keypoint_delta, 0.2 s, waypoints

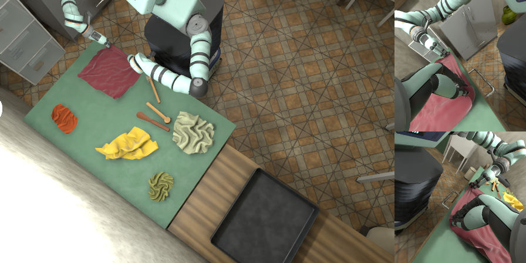R -488 1224 788, 11 98 14, 82 -1 -58, 0, tips 13 32 105, 18 43 106, 4 39 105. L -323 1224 675, 10 98 14, 82 0 -57, 0, tips 9 -33 105, 18 -39 105, 4 -44 106. Base. Camera 1245, -1 97 25, 100 1 0

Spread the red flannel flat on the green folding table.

R500504500512494521512495521t505535480i496476486m501488492 L501504498514494521514494521t508466481i497521488m500514492 B500500500
